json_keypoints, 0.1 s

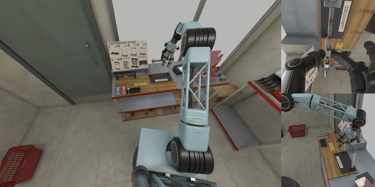R 885 101 254, -13 35 -93, -95 -30 2, 9, tips 0 -18 175, 30 95 176, 0 14 178, -30 94 177. Base. Camera 12 213 843, 57 8 -82, 14 -99 0
{"arm": {"points": [900.7, 59.4, 365.9, 898.4, 105.3, 254.1, 871.0, 96.7, 254.8], "thumb": [0.0, -17.7, 175.5], "index": [30.3, 95.2, 175.7], "middle": [0.0, 14.4, 177.9], "ring": [-30.3, 94.4, 176.7]}, "base": [0.0, 0.0, 0.000]}

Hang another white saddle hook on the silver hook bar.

{"arm": {"points": [900.7, 59.4, 365.7, 898.6, 105.4, 253.9, 870.7, 96.6, 254.6], "thumb": [0.0, -17.8, 175.1], "index": [30.3, 94.9, 175.8], "middle": [0.0, 14.2, 177.4], "ring": [-30.3, 94.3, 176.8]}, "base": [-0.2, 0.0, 0.000]}
